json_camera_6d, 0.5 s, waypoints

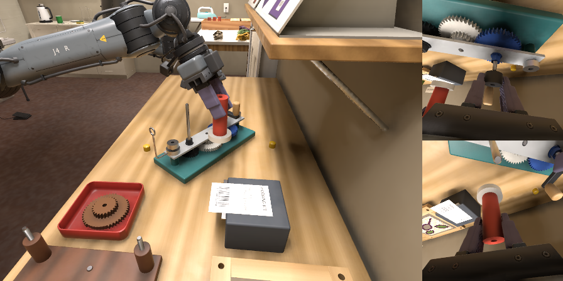R 23 -72 520, 47 82 33, 34 -51 79, 35. L 36 -98 688, 49 87 0, 70 -39 60, 31. Base. Camera 409, 0 -84 -54
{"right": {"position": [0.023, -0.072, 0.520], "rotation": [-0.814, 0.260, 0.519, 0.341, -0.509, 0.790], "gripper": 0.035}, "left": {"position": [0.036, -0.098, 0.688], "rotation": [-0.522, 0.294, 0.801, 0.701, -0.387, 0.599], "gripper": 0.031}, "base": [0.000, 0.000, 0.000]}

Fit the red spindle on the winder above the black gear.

{"right": {"position": [0.023, -0.072, 0.520], "rotation": [-0.814, 0.261, 0.518, 0.340, -0.509, 0.791], "gripper": 0.000}, "left": {"position": [0.036, -0.091, 0.692], "rotation": [-0.565, 0.312, 0.764, 0.646, -0.409, 0.645], "gripper": 0.000}, "base": [0.000, 0.000, 0.000]}
